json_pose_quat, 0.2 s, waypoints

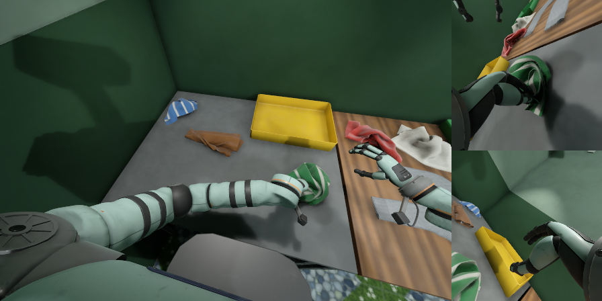R 467 -288 952, 54 46 -71, 54 46 71, 53, tips 13 7 104, 18 72 105, 4 72 105. L 384 -153 809, 4 -3 -100, -79 62 -5, 0, tips 12 -44 103, 20 -50 105, 4 -44 103. Base. Head 14 49. Camera 120 17 1382, 56 16 -81, 25 -97 -3
{"right": {"position": [0.467, -0.288, 0.952], "rotation": [0.160, 0.387, 0.839, 0.347], "gripper": 0.053, "thumb": [0.013, 0.007, 0.104], "index": [0.018, 0.072, 0.105], "middle": [0.004, 0.072, 0.105]}, "left": {"position": [0.384, -0.153, 0.809], "rotation": [0.010, -0.437, 0.899, -0.024], "gripper": 0.000, "thumb": [0.012, -0.044, 0.103], "index": [0.020, -0.050, 0.105], "middle": [0.004, -0.044, 0.103]}, "base": [0.000, 0.000, 0.000], "head": [0.250, 0.848]}

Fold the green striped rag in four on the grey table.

{"right": {"position": [0.466, -0.288, 0.952], "thumb": [0.013, 0.006, 0.104]}, "left": {"position": [0.388, -0.153, 0.826], "rotation": [0.015, -0.425, 0.904, -0.038], "thumb": [0.017, -0.072, 0.086], "index": [0.016, -0.030, 0.095], "middle": [0.004, -0.037, 0.099]}, "head": [0.248, 0.848]}
